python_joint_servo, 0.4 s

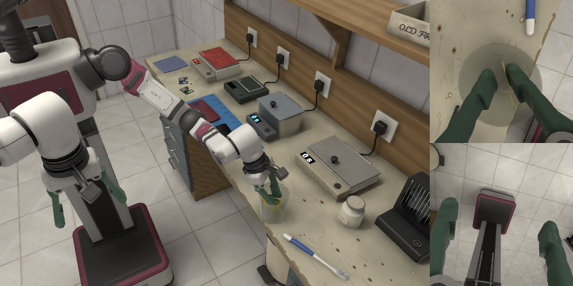R joints 103 0 20 -158 115 -152, 525 51 326, 0 0 -100, 0 -100 0, 100. L joints 26 38 85 21 -92 34, 516 489 81, 33 27 -90, 55 -83 -5, 13. Torso joints 740. Camera 974 120 808, -68 30 -67, 44 89 -5
right.servo_j([1.795, -0.008, 0.350, -2.749, 2.010, -2.646])
right.gripper.move(0.100)
left.servo_j([0.453, 0.669, 1.480, 0.372, -1.603, 0.591])
left.gripper.move(0.013)
torso.move(0.740)

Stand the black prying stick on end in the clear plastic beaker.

right.servo_j([1.789, -0.009, 0.365, -2.750, 2.018, -2.643])
left.servo_j([0.441, 0.697, 1.577, 0.403, -1.681, 0.626])
